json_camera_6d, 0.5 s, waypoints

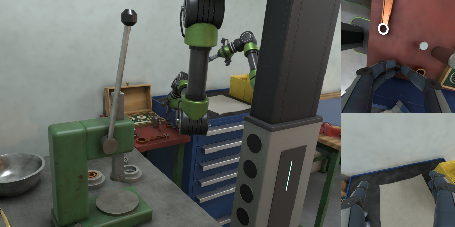R 255 -285 1781, -34 36 87, 91 -8 40, 126, tips 0 -75 146, 12 74 147, -12 74 147. L 15 54 1540, -3 96 29, -65 -23 72, 10, tips 0 14 144, 12 -13 146, -12 -14 146. Base. Camera 1489, 6 -94 -33
{"right": {"position": [0.255, -0.285, 1.781], "rotation": [-0.218, -0.929, 0.301, 0.913, -0.085, 0.399], "gripper": 0.126, "thumb": [0.000, -0.075, 0.146], "index": [0.012, 0.074, 0.147], "middle": [-0.012, 0.074, 0.147]}, "left": {"position": [0.015, 0.054, 1.540], "rotation": [-0.759, 0.167, -0.630, -0.651, -0.234, 0.722], "gripper": 0.010, "thumb": [0.000, 0.014, 0.144], "index": [0.012, -0.013, 0.146], "middle": [-0.012, -0.014, 0.146]}, "base": [0.000, 0.000, 0.000]}

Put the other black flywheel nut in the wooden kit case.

{"right": {"position": [0.255, -0.285, 1.781], "rotation": [-0.227, -0.927, 0.298, 0.909, -0.092, 0.407], "gripper": 0.126, "thumb": [0.000, -0.075, 0.146], "index": [0.012, 0.074, 0.147], "middle": [-0.012, 0.074, 0.147]}, "left": {"position": [-0.011, 0.001, 1.561], "rotation": [-0.762, 0.169, -0.626, -0.648, -0.234, 0.725], "gripper": 0.000, "thumb": [0.000, 0.006, 0.141], "index": [0.012, -0.008, 0.144], "middle": [-0.012, -0.007, 0.144]}, "base": [0.000, 0.000, 0.000]}
